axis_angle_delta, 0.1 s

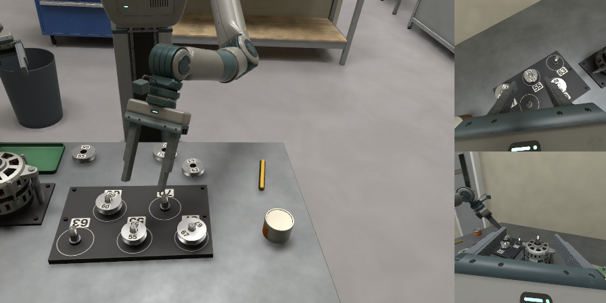R 515 -404 257, 97 21 -7, 20 -97 -12, 128. L 816 -94 146, 46 -31 -83, -56 -83 -1, 73. Camera 1419 -130 718, -73 27 -63, 28 96 8

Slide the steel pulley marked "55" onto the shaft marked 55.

right position: 0.0 0.0 0.0; rotation: -0.70 -0.69 -0.18 0.1
left position: -0.2 0.1 0.1; rotation: 0.12 0.96 -0.27 0.5
